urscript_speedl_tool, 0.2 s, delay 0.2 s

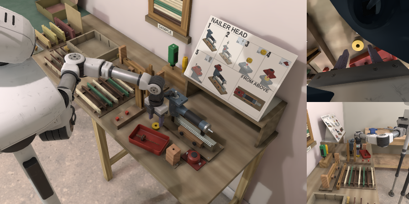R 17 1055 938, 0 100 -1, 68 -1 -73, 58. Base. Camera 1110, 0 70 71, 100 0 0

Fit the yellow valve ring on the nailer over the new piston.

speedl(in_tool([0.000, 0.002, -0.001, 0.00, 0.00, 0.00]), a=5)
rq_move(121)
set_base([0.000, 0.000, 0.00])
